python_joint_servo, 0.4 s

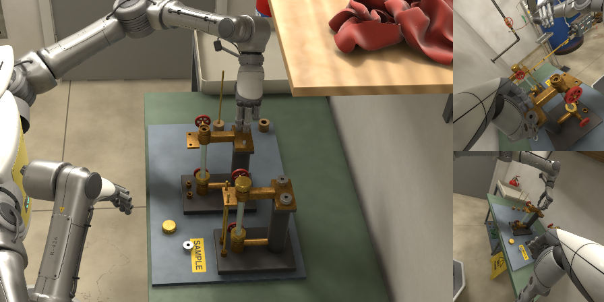R joints 44 89 15 131 -63 93 -153, 313 -260 298, 0 0 -100, 79 61 0, 104, tips 9 -10 133, 25 112 135, 7 113 135, -11 113 131. L joints 102 47 -71 72 133 -79 -48, 685 74 262, 0 0 -100, 12 99 0, 33, tips 15 -26 134, 26 -75 136, 7 -76 136, -11 -44 71. Torso joints 626. Base. Camera 385 -1308 1472, 14 72 -68, 99 -14 5
right.servo_j([0.762, 1.556, 0.255, 2.292, -1.098, 1.623, -2.668])
right.gripper.move(0.104)
right.move_thumb(0.009, -0.010, 0.133)
right.move_index(0.025, 0.112, 0.135)
right.move_middle(0.007, 0.113, 0.135)
right.move_ring(-0.011, 0.113, 0.131)
left.servo_j([1.785, 0.829, -1.247, 1.258, 2.316, -1.372, -0.832])
left.gripper.move(0.033)
left.move_thumb(0.015, -0.026, 0.134)
left.move_index(0.026, -0.075, 0.136)
left.move_middle(0.007, -0.076, 0.136)
left.move_ring(-0.011, -0.044, 0.071)
torso.move(0.626)
base.move(0.000, 0.000, 0.000)

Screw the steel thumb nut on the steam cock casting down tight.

right.servo_j([0.757, 1.553, 0.260, 2.294, -1.100, 1.625, -2.667])
left.servo_j([1.907, 0.976, -1.473, 1.582, 2.115, -0.979, -0.176])
left.move_ring(-0.011, -0.043, 0.071)
torso.move(0.627)
